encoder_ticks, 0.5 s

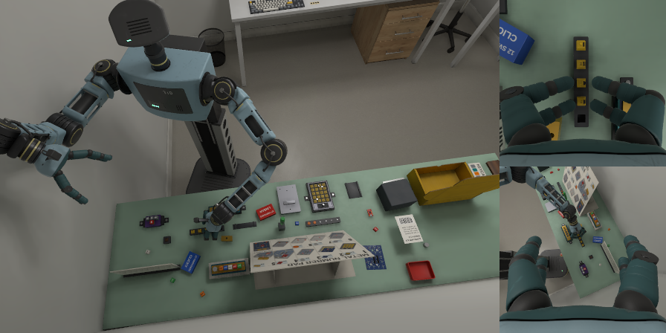R joints 88 9 -28 69 -95 112 -115, 510 -15 1400, 1 64 -76, 100 -7 -4, 112, tips 19 -66 131, 19 66 131, -19 66 131, -19 -66 131. L joints 53 54 -89 89 -90 38 -135, 468 188 857, 16 -46 -88, -94 -33 0, 20, tips 19 18 109, 19 -18 109, -19 -17 109, -19 18 109. Torso joints 828. Base. Camera 703 518 2055, -43 -16 -89, -23 97 -6
3050,2145,1733,2836,968,3321,744,112,19,-66,131,19,66,131,-19,66,131,-19,-66,131,2653,2663,1033,3066,1019,2481,515,20,19,18,109,19,-18,109,-19,-17,109,-19,18,109,828,0,0,2048

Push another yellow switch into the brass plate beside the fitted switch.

3050,2145,1734,2836,968,3321,744,112,19,-66,131,19,66,131,-19,66,131,-19,-66,131,2631,2638,1033,3021,1027,2458,490,20,19,18,110,19,-18,109,-19,-17,109,-19,18,109,828,0,0,2048
